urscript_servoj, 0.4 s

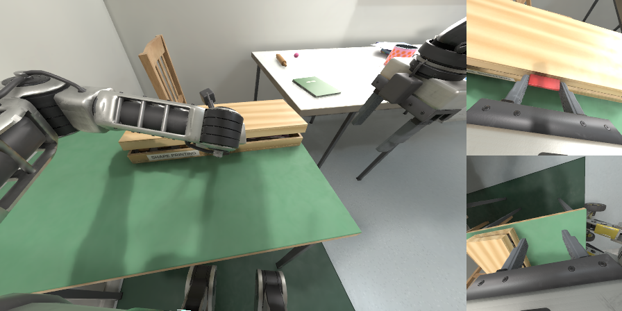R joints 125 63 -107 113 -71 91 -54, 396 -264 182, 8 7 -99, -97 -22 -9, 69. L joints 88 24 -95 120 -138 100 106, 465 70 83, 69 15 -70, 22 -98 0, 60. Torso joints 233. Base. Head 4 47. Camera 120 6 385, 68 5 -73, 7 -100 0
servoj([2.1789, 1.1034, -1.8717, 1.9733, -1.2430, 1.5944, -0.9456]) # right
rq_move(96) # right
servoj([1.5333, 0.4187, -1.6656, 2.0878, -2.4097, 1.7409, 1.8575]) # left
rq_move(116) # left
set_torso([0.233])
set_base([0.000, 0.000, 0.0000])
set_head([0.0700, 0.8194])

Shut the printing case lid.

servoj([1.5219, 0.4184, -1.6688, 2.0811, -2.4055, 1.7325, 1.8562]) # left
rq_move(135) # left
set_base([0.000, 0.000, -0.0003])
